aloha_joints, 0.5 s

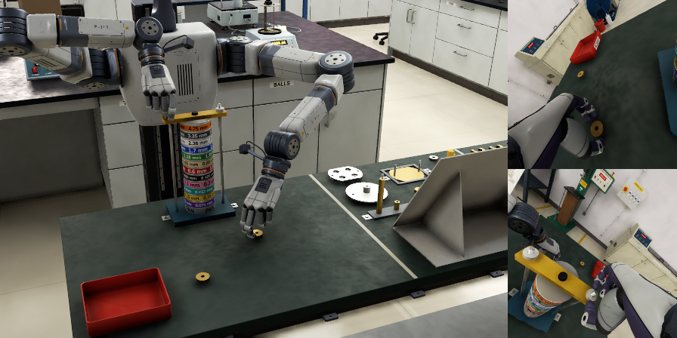R joints 126 36 -96 133 83 -86 97, 412 -72 285, 4 0 -100, 100 2 4, 13, tips 17 27 107, 18 65 108, 6 44 68, -10 41 61, -21 41 54. L joints 91 40 -111 96 82 -33 10, 582 104 28, 0 0 -100, -64 76 1, 41, tips 15 -18 124, 23 -75 125, 6 -75 125, -10 -40 66, -21 -39 60. Torso joints 600. Base. Camera 1772 -300 800, -85 29 -43, 32 95 -1
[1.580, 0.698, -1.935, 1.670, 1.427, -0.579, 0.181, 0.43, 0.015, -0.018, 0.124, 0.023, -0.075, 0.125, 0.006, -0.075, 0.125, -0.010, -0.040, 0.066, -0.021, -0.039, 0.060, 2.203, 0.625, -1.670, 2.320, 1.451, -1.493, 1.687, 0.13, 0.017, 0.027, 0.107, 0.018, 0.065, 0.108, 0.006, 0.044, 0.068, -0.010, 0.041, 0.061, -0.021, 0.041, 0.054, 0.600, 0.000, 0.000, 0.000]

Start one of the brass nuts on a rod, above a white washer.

[1.554, 0.691, -1.938, 1.656, 1.403, -0.559, 0.187, 0.27, 0.015, -0.026, 0.124, 0.023, -0.065, 0.125, 0.006, -0.065, 0.125, -0.010, -0.040, 0.066, -0.021, -0.039, 0.059, 2.202, 0.626, -1.670, 2.321, 1.450, -1.492, 1.688, 0.21, 0.017, 0.023, 0.106, 0.017, 0.071, 0.107, 0.006, 0.044, 0.073, -0.010, 0.041, 0.065, -0.021, 0.040, 0.058, 0.600, 0.000, 0.000, 0.000]
